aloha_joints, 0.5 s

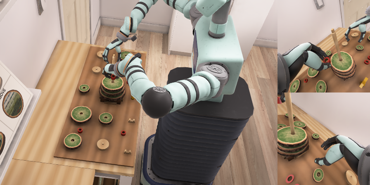R joints 76 69 -80 119 67 -42 84, 474 -105 125, -12 39 -91, 95 31 0, 41, tips 13 13 104, 20 66 105, 5 67 105. L joints 102 73 -95 130 72 -48 103, 447 92 206, -9 -35 -93, -97 25 0, 18, tips 13 -23 105, 18 -55 105, 4 -53 105. Torso joints 242. Base. Camera 347 1019 1083, -2 -69 -72, -99 -8 10
[1.777, 1.271, -1.653, 2.267, 1.252, -0.834, 1.789, 0.23, 0.013, -0.023, 0.105, 0.018, -0.055, 0.105, 0.004, -0.053, 0.105, 1.319, 1.199, -1.394, 2.082, 1.167, -0.729, 1.473, 0.51, 0.013, 0.013, 0.104, 0.020, 0.066, 0.105, 0.005, 0.067, 0.105, 0.242, 0.000, 0.000, 0.000]

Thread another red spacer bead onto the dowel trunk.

[2.000, 1.230, -1.626, 2.097, 1.776, -0.812, 1.330, 0.21, 0.013, -0.024, 0.104, 0.018, -0.054, 0.105, 0.004, -0.054, 0.105, 1.320, 1.199, -1.395, 2.081, 1.168, -0.730, 1.472, 0.51, 0.013, 0.012, 0.104, 0.020, 0.066, 0.105, 0.005, 0.067, 0.105, 0.242, 0.000, 0.000, 0.000]
